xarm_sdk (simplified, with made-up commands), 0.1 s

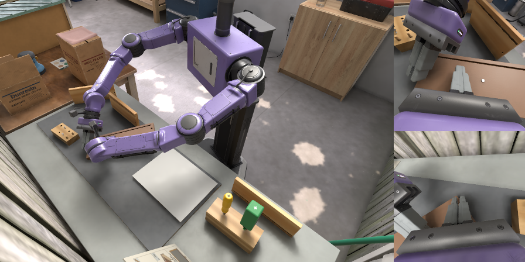R 702 5 814, 47 63 -62, 71 -69 -16, 6. L 614 15 823, -17 -75 -63, -97 22 0, 0. Base. Camera 614 773 1624, -35 -58 -74, -87 48 4
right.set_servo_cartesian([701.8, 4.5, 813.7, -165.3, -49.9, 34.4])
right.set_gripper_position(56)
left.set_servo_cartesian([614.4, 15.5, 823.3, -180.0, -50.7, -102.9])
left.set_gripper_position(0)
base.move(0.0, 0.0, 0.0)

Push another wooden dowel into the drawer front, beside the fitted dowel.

right.set_servo_cartesian([700.6, -2.2, 812.5, -165.3, -49.9, 31.9])
right.set_gripper_position(2)
left.set_servo_cartesian([614.4, 12.4, 819.2, -180.0, -50.2, -104.8])
base.move(0.1, 0.0, 0.0)
